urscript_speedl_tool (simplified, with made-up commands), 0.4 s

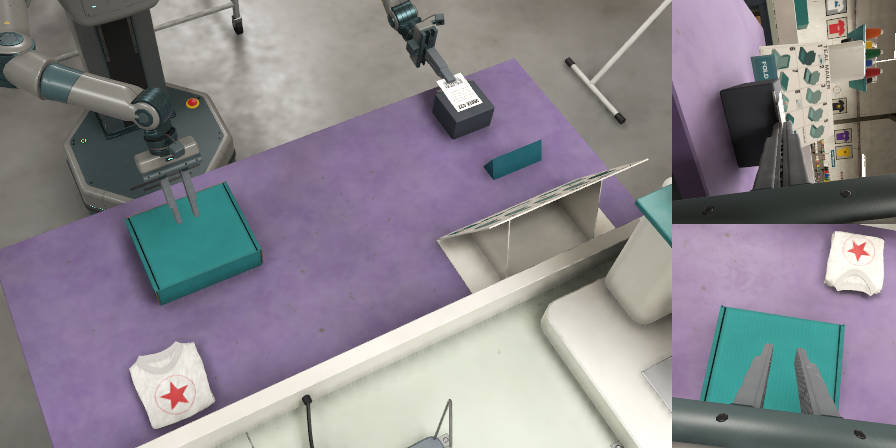R -294 1488 1000, 19 91 -38, -89 0 -45, 30. L 344 1589 1512, 45 4 -89, 2 -100 -4, 0. Base. Camera 1669, 2 84 55, 100 -2 0

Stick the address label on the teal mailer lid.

right: speedl(in_tool([0.000, 0.000, 0.000, 0.00, 0.00, 0.00]), a=5)
right: rq_move(196)
left: speedl(in_tool([-0.001, 0.022, -0.003, 0.18, 0.00, 0.00]), a=5)
left: rq_move(255)
set_base([0.000, 0.000, 0.000])
